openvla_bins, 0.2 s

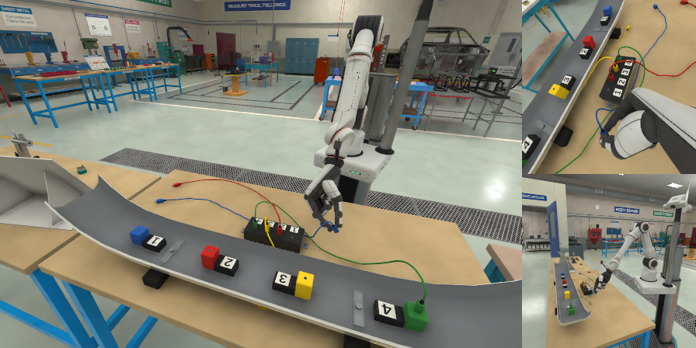R 231 159 759, 32 90 -31, -84 42 34, 0, tips 22 53 176, 22 82 178, 10 64 89, -14 61 79, -31 59 72. Base. Camera 580, 2 -88 -48

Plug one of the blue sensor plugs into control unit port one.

118 127 125 119 122 146 0 128 128 128 128 128 128 128 128 128 128 128 128 128 128 128 128 128 128
